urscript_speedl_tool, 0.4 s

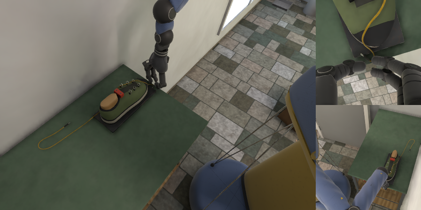R 24 773 626, -10 98 -14, -48 7 87, 11, tips 0 -17 158, 15 16 160, -15 16 160. Base. Camera 792, 4 84 54, 100 -5 0

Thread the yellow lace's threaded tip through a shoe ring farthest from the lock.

speedl(in_tool([-0.003, 0.000, 0.016, -0.06, -0.09, -0.02]), a=5)
rq_move(247)
set_thumb([0.000, 0.008, -0.001])
set_index([0.000, -0.003, -0.001])
set_middle([0.000, -0.005, -0.001])
set_base([0.000, 0.000, 0.000])
